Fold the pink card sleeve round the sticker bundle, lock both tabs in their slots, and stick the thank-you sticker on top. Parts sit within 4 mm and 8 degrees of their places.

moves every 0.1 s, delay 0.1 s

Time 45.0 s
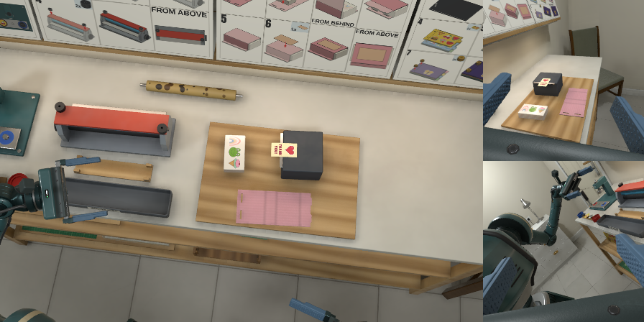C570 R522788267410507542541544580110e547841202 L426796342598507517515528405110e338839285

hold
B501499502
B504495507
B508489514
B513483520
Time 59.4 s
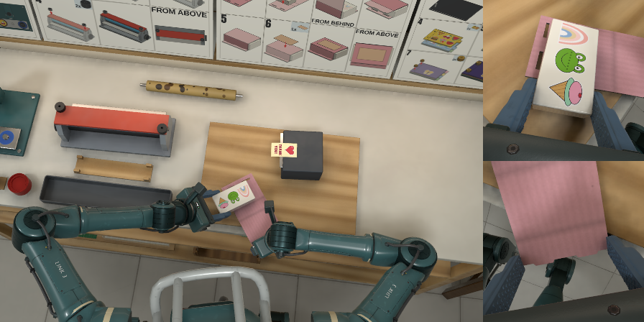C570 R523870325492599513589500546091e601814304 L490868353566568533545501410057e390798317

R492460514
R489456521
R485459528
R482465533499500499500
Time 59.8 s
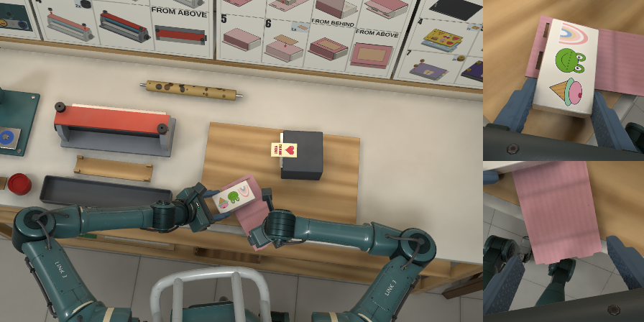C570 R520854331492599514589501546091e596806311 L490868353566568533545501410057e390798317

R480474537496500497500
R478481541493500496500
R478491542491500495500
R478500541491500495500
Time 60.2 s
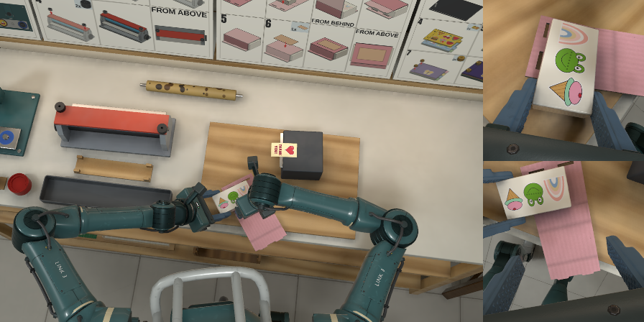C570 R511844348496600506589500546091e580801321 L490868353566568533545501410057e390798317

R479510538491500495500
R481517535491500495500
R484525532491500495500
R486530528492500495500
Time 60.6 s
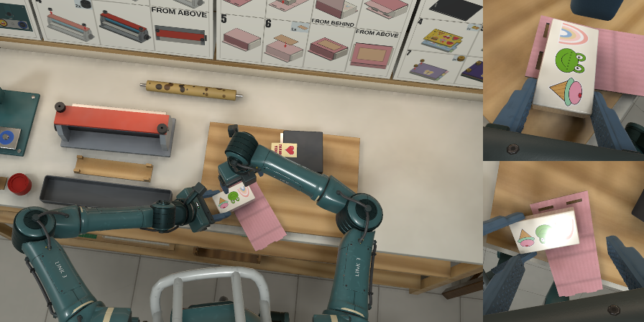C570 R503848363503600491589501546091e560800327 L490868353566568533545501410057e390798317

R490533521493500495500
R493532516495500496500
R496527510
R498521506
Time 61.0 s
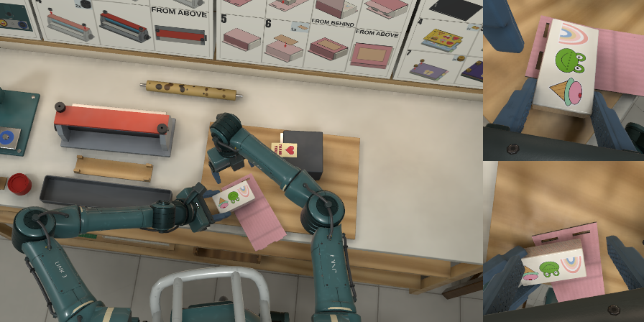C570 R499861371509598481589501546091e544803327 L490868353566568533545501410057e390798317

R499512503
hold
hold
hold
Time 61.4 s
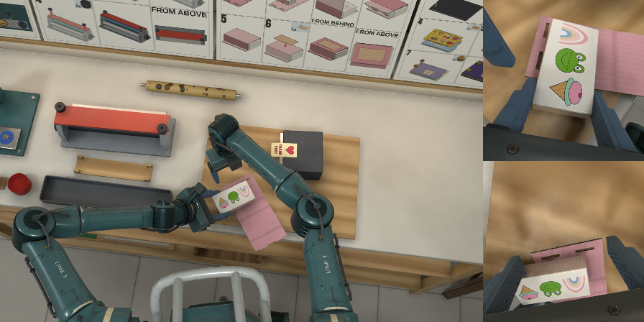C570 R498865372509598482589500546091e543804327 L490868353566568533545501410057e390798317

R502491498
R504483493500500500510
R510484483502500501500
R515491472504500502500
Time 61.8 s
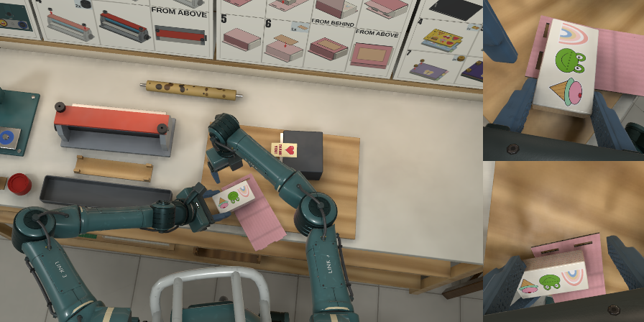C570 R499860370509598482589500546100e550802327 L490868353566568533545501410057e390798317

R520496464505500503509
R522498459506500504500
R524500455506500504500
R525503453506500504500
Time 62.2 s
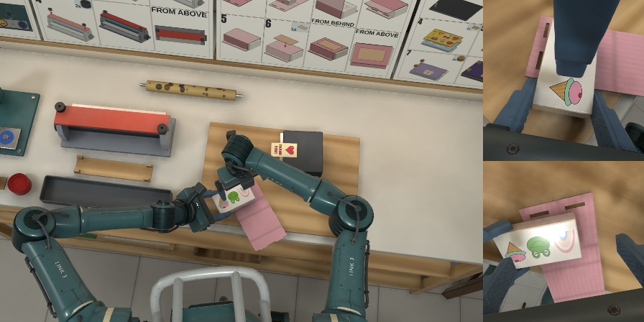C570 R507858355505600491589500546110e573805323 L490868353566568533545501410057e390798317

R525505454506500504500
R525508454506500504500
R524511455507500504500
R522519458507500504500
